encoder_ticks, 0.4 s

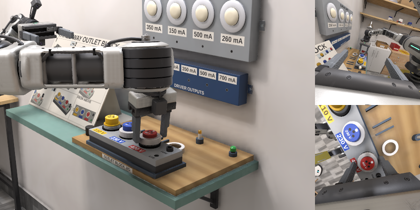R joints 97 56 -103 109 -85 73 -29, 427 -214 90, 3 16 -99, 99 -17 0, 68. L joints 21 42 11 109 -53 85 -46, 386 206 293, 8 -99 -7, -100 -8 1, 110. Torso joints 368. Camera -225 -1053 506, 60 74 -30, 78 -63 0
3148,2689,873,3288,1084,2883,1717,68,2290,2521,2175,3289,1441,3015,1527,110,368

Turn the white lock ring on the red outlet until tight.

3159,2624,860,3264,1065,2955,1211,68,2289,2520,2176,3289,1440,3015,1525,110,368
